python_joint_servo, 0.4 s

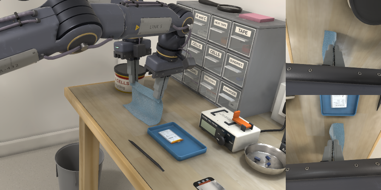R joints -6 75 19 25 -30 85 -83, 685 -85 852, -2 15 -99, -99 -14 0, 2. L joints -9 71 16 37 -28 76 -60, 668 37 853, 3 -14 -99, 99 14 1, 2. Torso joints 452. Camera 199 -772 1234, 48 77 -42, 86 -50 9
right.servo_j([-0.096, 1.311, 0.331, 0.433, -0.515, 1.482, -1.448])
right.gripper.move(0.002)
left.servo_j([-0.159, 1.234, 0.288, 0.648, -0.495, 1.325, -1.048])
left.gripper.move(0.002)
torso.move(0.452)

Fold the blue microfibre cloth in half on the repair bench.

right.servo_j([-0.072, 1.340, 0.322, 0.480, -0.523, 1.370, -1.449])
right.gripper.move(0.004)
left.servo_j([-0.140, 1.274, 0.272, 0.672, -0.511, 1.227, -1.051])
left.gripper.move(0.000)
